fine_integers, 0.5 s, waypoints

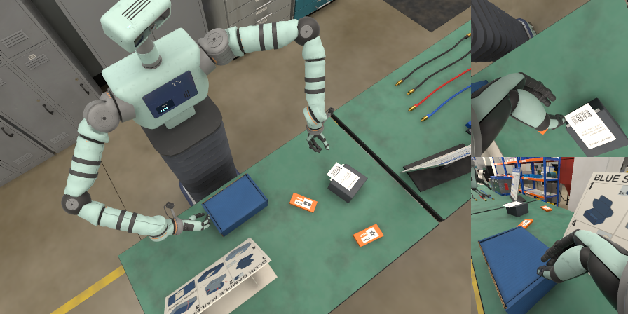R 397 -138 148, -34 61 -72, 88 48 -1, 8, tips 13 29 105, 18 50 105, 3 50 105. L 450 420 172, 73 21 -65, 57 34 75, 27, tips 13 -19 105, 17 -60 106, 3 -59 106. Base. Camera 796 -105 1320, -41 16 -90, 55 83 -11
39743,-13786,14834,-12481,-20886,-4902,803,1289,2921,10455,1753,4990,10519,340,4976,10497,45003,42029,17225,12892,20662,8328,2741,1304,-1938,10472,1729,-5950,10583,343,-5929,10557,0,0,0

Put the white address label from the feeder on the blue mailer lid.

39783,-13806,14840,-12470,-20878,-4914,840,1271,2912,10434,1747,5066,10535,342,4997,10506,49838,43371,13235,14253,17989,10295,2820,1314,-1867,10485,1726,-5986,10591,344,-5947,10573,11,3,1
